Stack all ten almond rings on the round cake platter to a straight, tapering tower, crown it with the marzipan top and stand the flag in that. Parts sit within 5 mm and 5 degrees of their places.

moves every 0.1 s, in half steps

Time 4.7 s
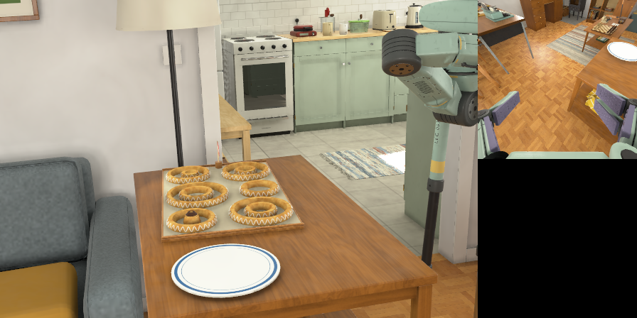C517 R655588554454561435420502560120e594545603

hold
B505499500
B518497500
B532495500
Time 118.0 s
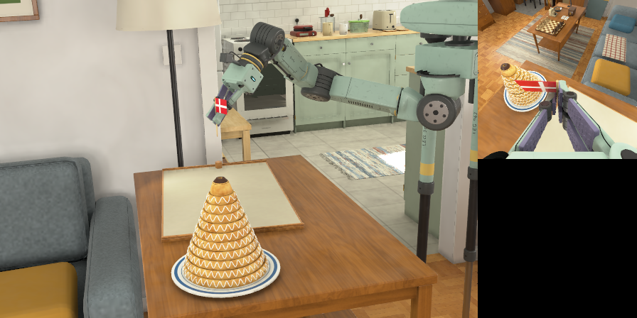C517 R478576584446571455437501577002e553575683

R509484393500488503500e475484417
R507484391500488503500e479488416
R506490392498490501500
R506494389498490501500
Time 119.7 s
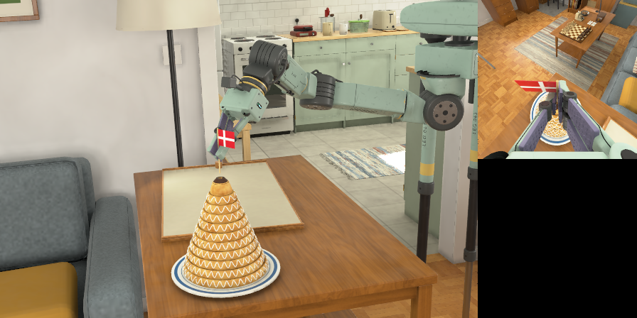C517 R481582534454571446424500565002e547574641

R503510500
R503522500
R501528502
R498526501
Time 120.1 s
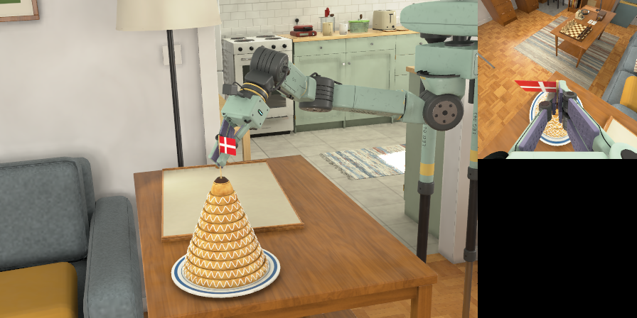C517 R482587534454571446424500566002e546576643

R500520500
R500516500
R500510500
R500506500
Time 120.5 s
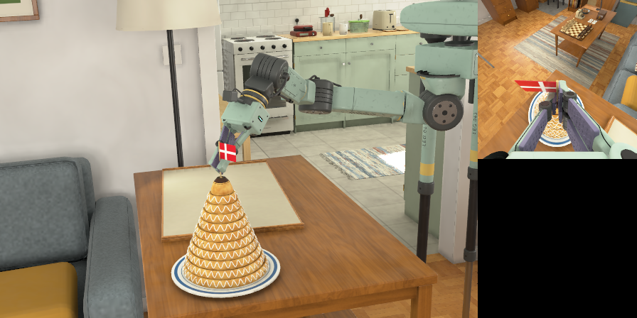C517 R482590534454570446424500565002e546578644

hold
hold
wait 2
R500500500498500501518
hold
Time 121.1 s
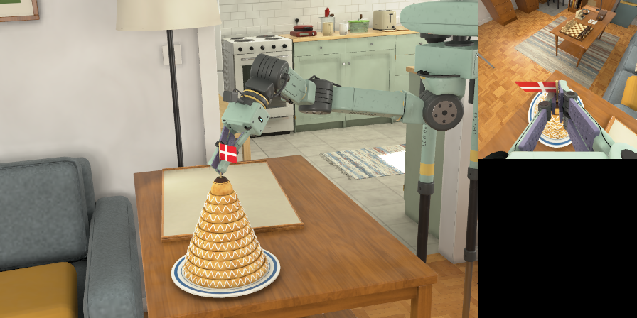C517 R482590534453570446424500565007e546578644

R500500500500500500500
hold
hold
hold
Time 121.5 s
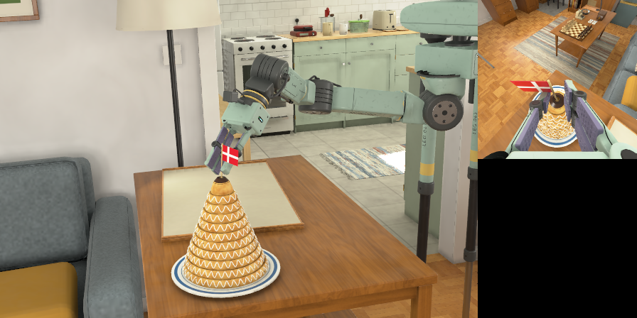C517 R482590534453570446424500565024e546578644

R501498502500500500511
R511484512
R524466527
R537444545
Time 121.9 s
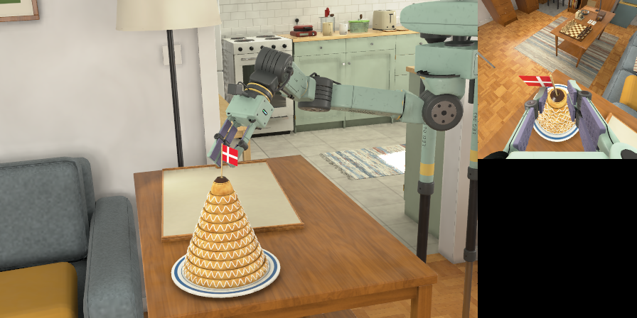C517 R485585538453570446424500566035e546576647

R547428555
R547426555
R544434550e509474540
R533452538e507482527
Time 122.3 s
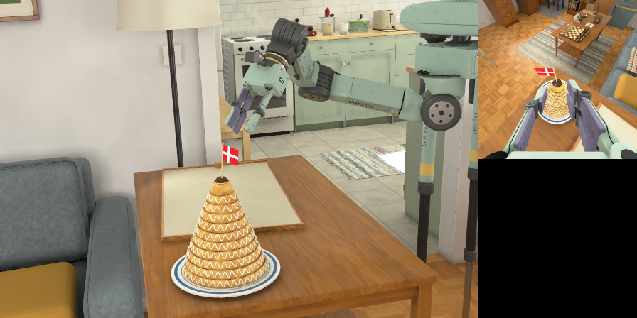C517 R495570549453570446425500566035e548570658

R520468525
R511482512
hold
hold
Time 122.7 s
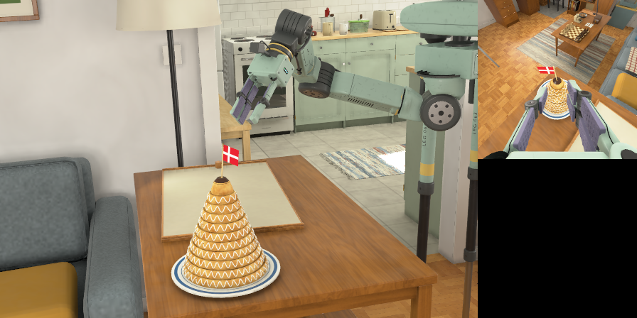C517 R497567551453570446424500565035e548568660

hold
hold
hold
hold
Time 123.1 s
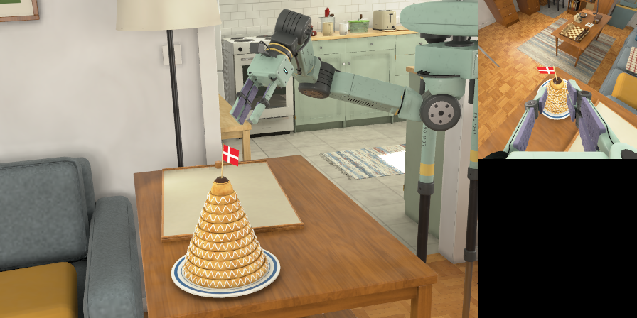C517 R497567551453570446424500565035e548568660

hold
hold
hold
hold
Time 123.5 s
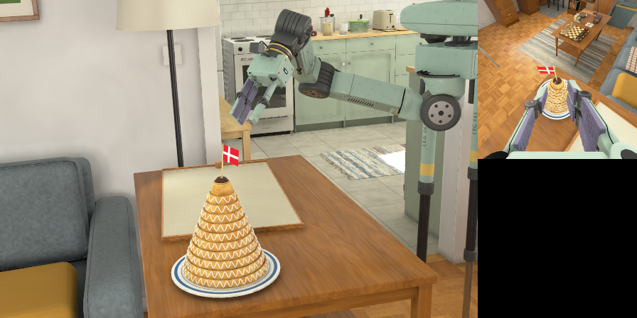C517 R497567551453570446424500565035e548568660

done
